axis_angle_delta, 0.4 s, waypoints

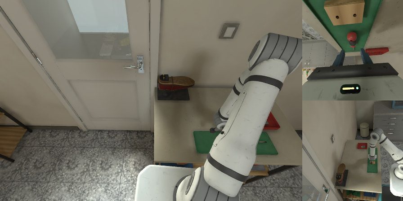R 391 -309 82, 3 -71 -71, 100 6 -1, 50. Base. Head 5 50. Camera 0 156 820, 63 5 -77, 8 -100 0

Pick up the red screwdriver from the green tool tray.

position: 0.3 -1.8 -5.7; rotation: 0.10 -0.77 0.63 0.1
head: 0.0 -0.2
